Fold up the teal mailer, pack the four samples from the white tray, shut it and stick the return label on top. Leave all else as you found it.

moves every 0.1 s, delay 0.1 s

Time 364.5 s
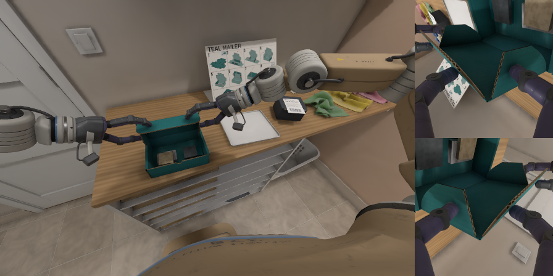C549 R494573330416555500450423459061t500461646i500538646e605525310 L453573319571555544436577508061t500539646i500462646e369525244

R503510488507486492500 L504510488501514510500
R502509490506486491500e482486507 L503509491499514511500t500499500e510486514
R502509491505486490500 L504509492499514512500e514484518
R502509492505487489500t500502500 L504509493499513512500t500498501e516484519
R501509493505487488500 L503509493498513512500e517484519
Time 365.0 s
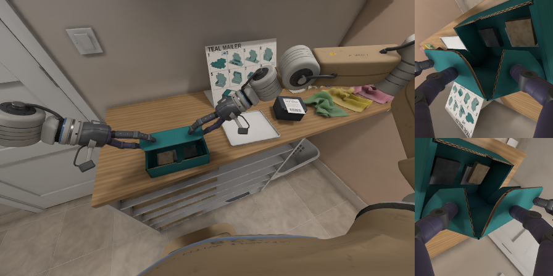C549 R496580324429569486452438438061t500461646i500538646e597519313 L455580313568569526427562527062t500539646i500461647e374519250

R501509492505487489500 L503509493498513513500e520486521
R501508493505487490500 L503509493498513512500t500498500e520488520
R501504495504492493500 L503504496499508508500i500502499
L501501498500503503500t500498499
Rt500502501 Li500502499
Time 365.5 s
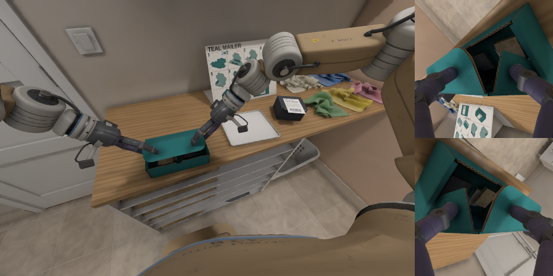C549 R496583322442579480455449427061t500461646i500538646e589514315 L456583310560579514423551538061t500539647i500461647e381514256

hold
Rt500503500
R500497500 L501498499501500502500
R504491506498501501500 L502496498503499507500t500497500i500503500
R506486514496504501500 L502495497505498513500
